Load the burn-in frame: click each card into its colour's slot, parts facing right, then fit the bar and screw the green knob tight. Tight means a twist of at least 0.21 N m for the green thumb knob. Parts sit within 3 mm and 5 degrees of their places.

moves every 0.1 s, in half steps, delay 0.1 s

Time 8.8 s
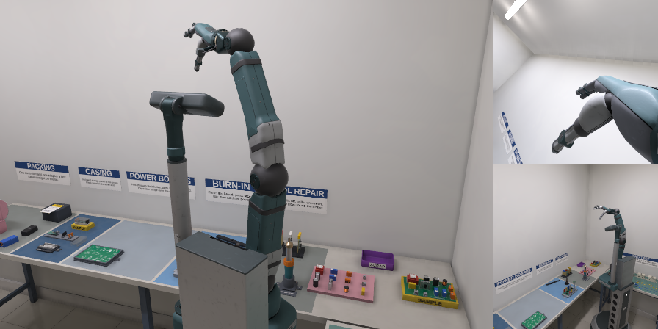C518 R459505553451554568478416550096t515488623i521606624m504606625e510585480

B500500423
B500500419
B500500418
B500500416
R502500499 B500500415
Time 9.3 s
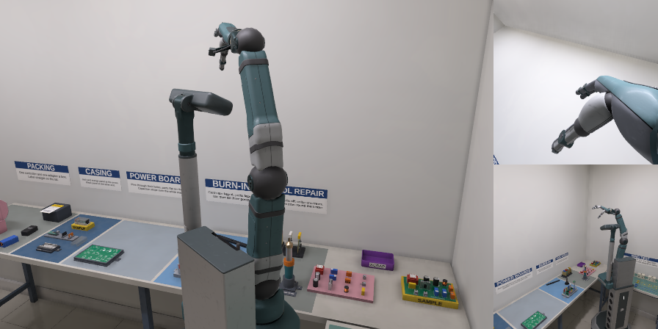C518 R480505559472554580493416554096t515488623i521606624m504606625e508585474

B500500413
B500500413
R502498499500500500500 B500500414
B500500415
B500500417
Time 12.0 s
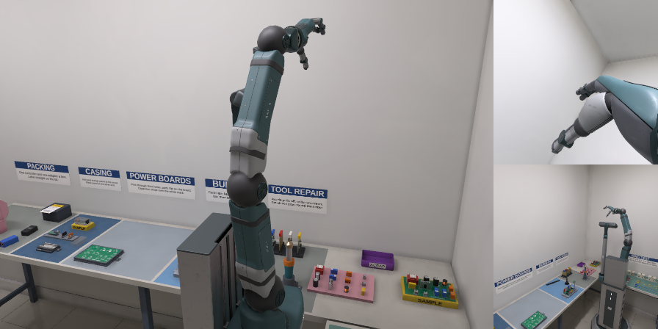C518 R546505537548554569539416538096t515488623i520606624m504595625e495585464

Rm502472461
Rm501491478
Rm501497491
Rm500499494
Rm500500496
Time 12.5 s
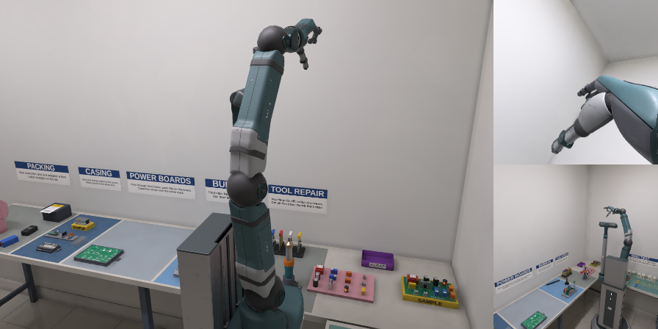C518 R546505537548554569539416538072t515488623i515605624m506543579e495585464

hold
R510508515498498501500t500509502i500485502
R527526554497496502500t500512502i500483502
R541550587493492504500t500512501i500485501
R538576597490490506500t500511500i500489500
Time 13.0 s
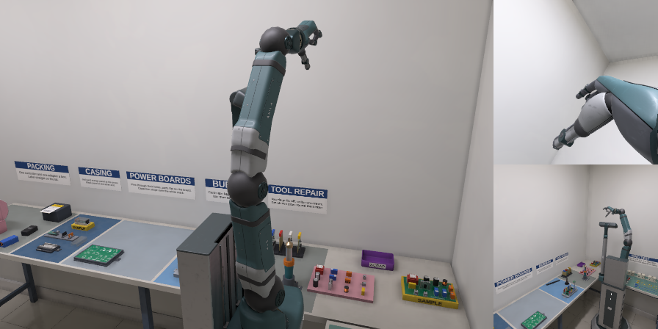C518 R548506539547555569539417539063t515492624i515597625m506543575e496585465

R525592588490490506500t500509500i500491500
R513582570492490505500t500510500i500496500
R507548541493494504500t500501500i500499500
Rt500513499i501485498m500500498
Rt500502500i500498500m500500499
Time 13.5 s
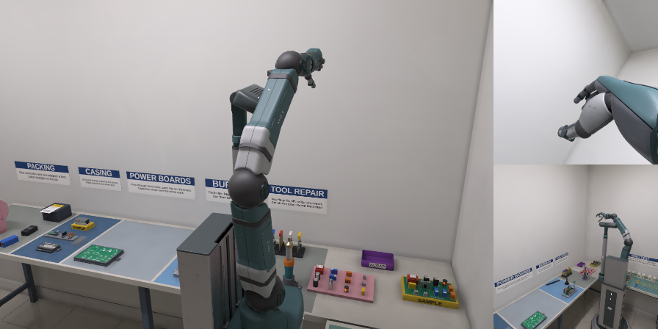C518 R555526561538563568540423549039t515509625i515582626m506543575e496585463

Rt500502500
Rt500499500m500500501
R507506503500502500500
R520522506497504502500
R539542509492508505500
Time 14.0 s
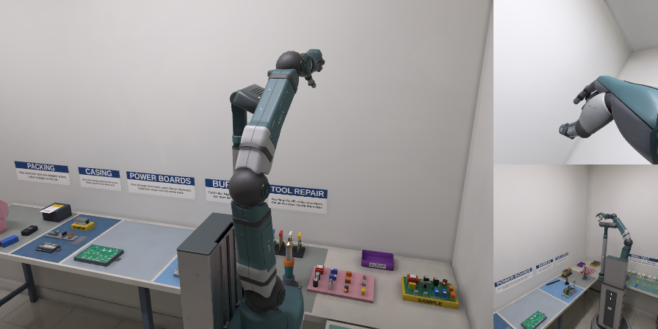C518 R555527562538563567540423549033t515513625i515580626m506543574e496585463

R561562514488512508500
R577578517486514509500
R586584519485514510500
R586588519483514511500
R584592520484512512500
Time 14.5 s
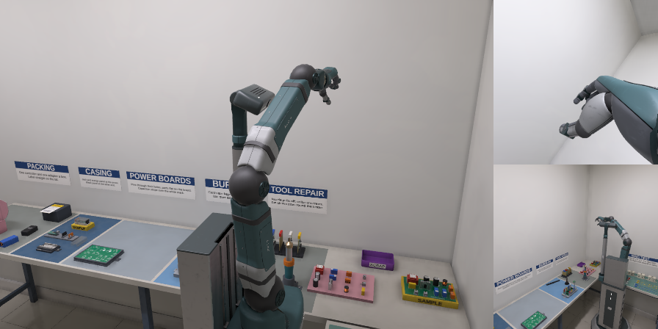C518 R571544565540572556551431552033t515513625i515580626m506543574e497585466

R579596523486510511500
R574598527486508511500
R569600527486506511500
R561604530488504510500
R556608533488504510500
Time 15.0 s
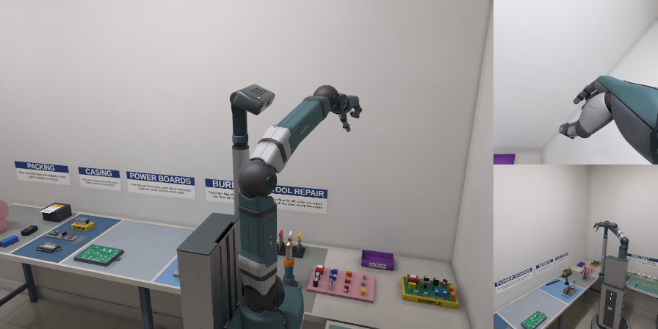C518 R591570572536583543562445556033t515513625i515580626m506543574e503583474

R550608534488502510500
R547608537488500510500
R544610539489500509500
R537612540489498509500
R532612543489498509500
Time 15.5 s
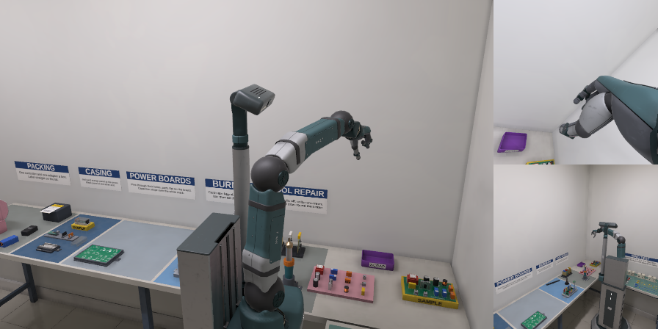C518 R604599581528590532568458560033t515513625i515580626m506543574e511584483

R526610548489496509500
R514608552489494509500
R503606557489492509500
R494602561489490509500
R484600565490488506500
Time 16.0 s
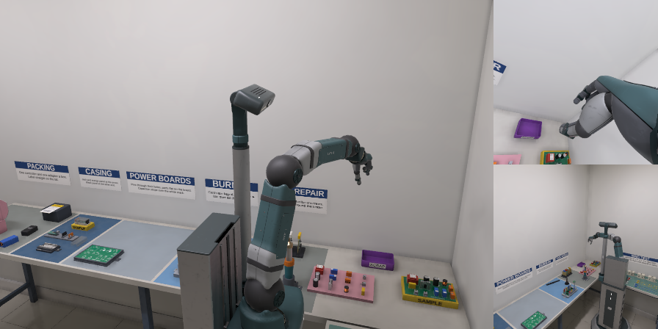C518 R609629594519595524568470567033t515513625i515580626m506543574e522587495

R474596567490488506500
R464590570491486508500
R456584573492486505500
R449580573493484504500
R443574571493484504500
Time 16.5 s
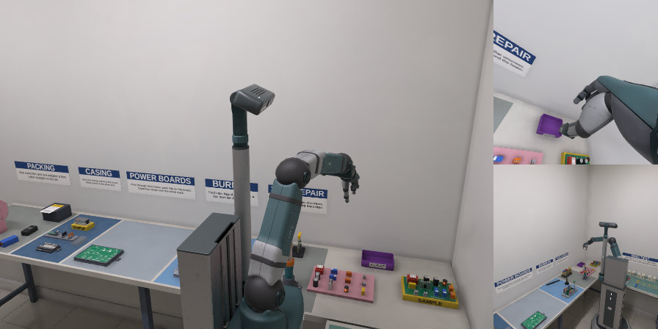C518 R602654611510598516561481577033t515513625i515580626m506543574e530593509

R439570572493484504500
R436568574493484504500
R434566575493484504500
R433564573493484504500
R432564572493484504500
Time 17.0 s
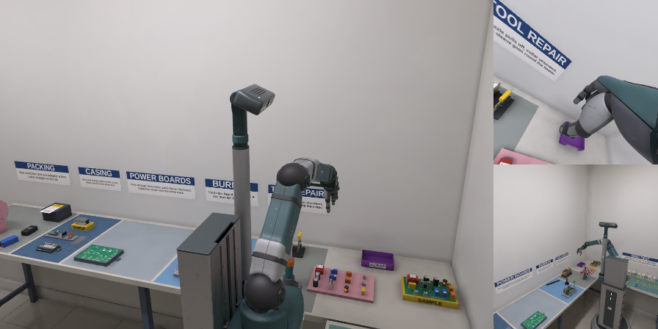C518 R587673630504599510550489586033t515513625i515580626m506543574e531602524

R432564572495486503500
R434566571494486502500
R437568569494486502500
R443574563494488502500
R452580552497490502500
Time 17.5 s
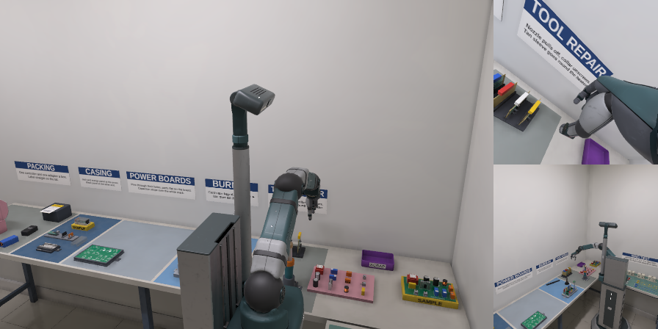C518 R570691649501600503538497593033t515513625i515580626m506543574e530616540

R466582536498494501500
R480576520498496501500
R489562509
R495542503
R497524499
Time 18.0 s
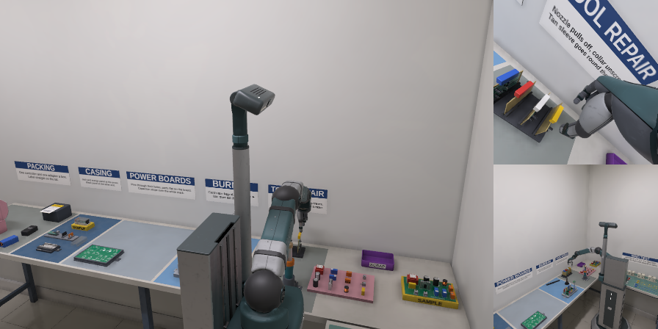C518 R562711658500600500532500595033t515513625i515580626m506543574e530630549

hold
hold
hold
R500500500
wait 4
R497502502500498500500
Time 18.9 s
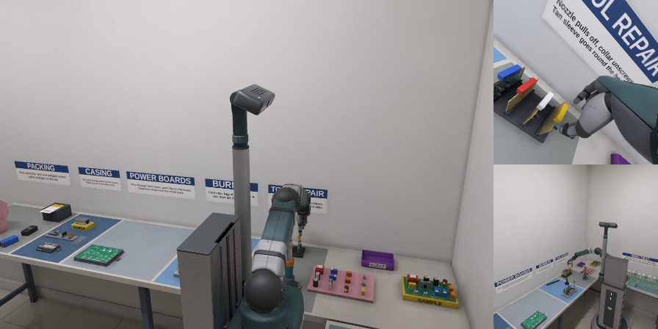C518 R562714658500600500532500595033t515513625i515580626m506543574e530631550

R493506504
R493508504
R493508504500498500500
R492508503
R492508503
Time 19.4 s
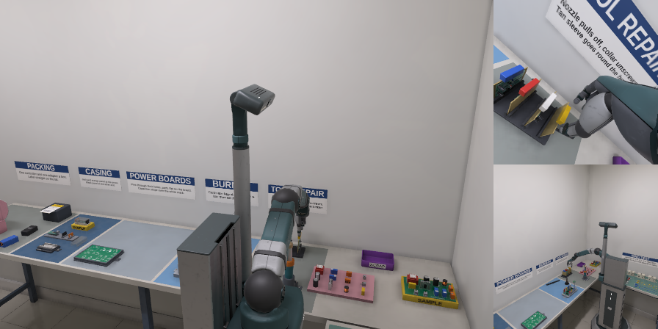C518 R560716659500600500531500595033t515513625i515580626m506543574e529633551

R497508502
R498508501
R500510500
R500510500
R500508500
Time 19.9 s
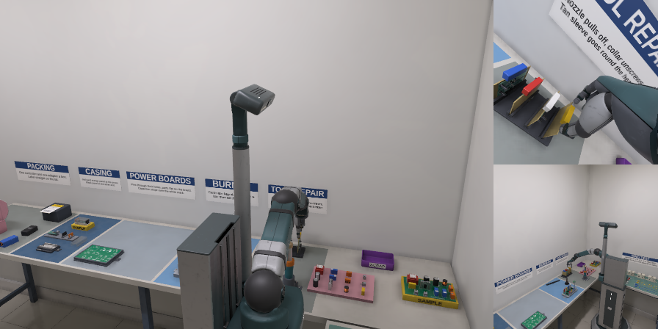C518 R559718659500600500531500595033t515513625i515580626m506543574e529634552

R500508500
R499510498
R499508498
hold
hold
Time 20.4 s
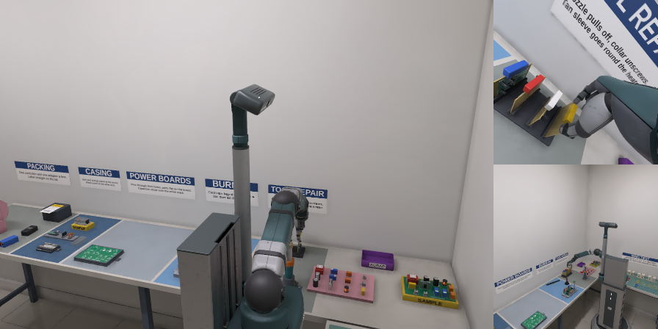C518 R559720659500600500531500595033t515513625i515580626m506543574e529635552

R500500500t500505500i500496500
Rt500506500i500495500
Ri500495500
Rt500505500i500494500
Rt500505500i500494500
Ri500494500
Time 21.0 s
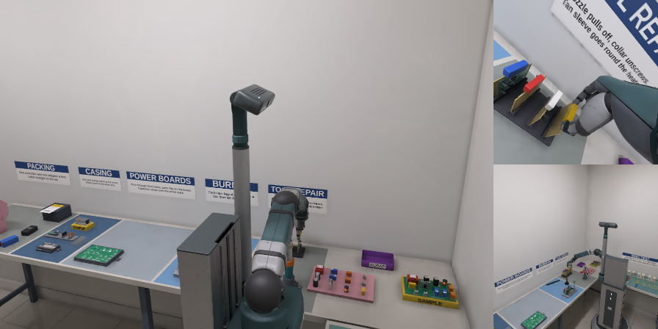C518 R559721659500600500531500595024t515519625i515574626m506543574e529635552

Rt500503499i500496499
Rt500510498i501489498m500500498
Rt501517496i502483496m500500497
Rt501519495i502482495m500500497
Rt501520495i502481494m500500497
R500482500m500500497
